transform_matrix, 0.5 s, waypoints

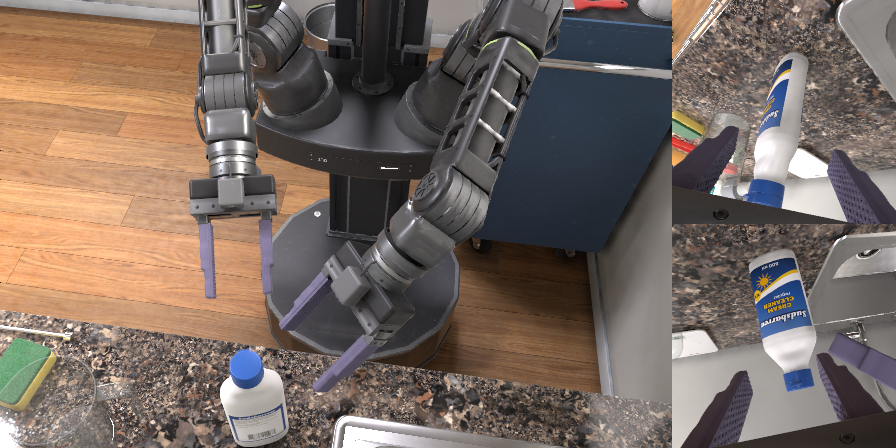R 644 -108 207, 86 21 -47, -24 97 1, 62. L 710 -5 184, 43 -56 -71, 80 60 0, 85. Camera 1076 83 921, -61 -9 -79, -15 99 0
right matrix: -0.460 -0.236 0.856 0.644 -0.106 0.972 0.211 -0.108 -0.881 0.006 -0.472 0.207; gripper: 0.062
left matrix: -0.423 0.800 0.426 0.710 0.568 0.600 -0.563 -0.005 -0.706 0.004 -0.708 0.184; gripper: 0.085

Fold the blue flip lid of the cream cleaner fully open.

right matrix: -0.460 -0.236 0.856 0.658 -0.107 0.972 0.210 -0.104 -0.881 0.005 -0.472 0.209; gripper: 0.022
left matrix: -0.368 0.852 0.371 0.726 0.606 0.523 -0.600 -0.025 -0.705 0.004 -0.709 0.160
